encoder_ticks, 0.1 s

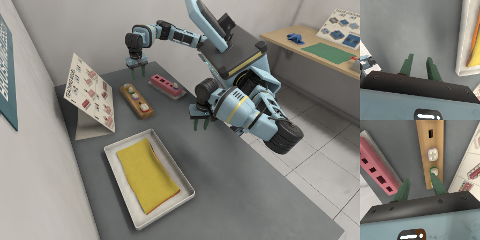R joints 139 24 -94 78 104 -96 -55, 582 -133 152, -1 -1 -100, 94 34 -1, 52. L joints 146 76 -94 131 -73 100 -44, 372 331 133, 1 0 -100, 98 -18 1, 35. Torso joints 322. Base. Camera 654 864 751, -23 -68 -70, -96 29 4
3629,2324,981,2939,3231,952,1418,52,3712,2908,978,3539,1212,3187,1550,35,322,0,0,2048

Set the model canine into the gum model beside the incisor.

3602,2279,978,2805,3200,958,1350,52,3713,2908,979,3539,1213,3188,1551,35,322,0,0,2048
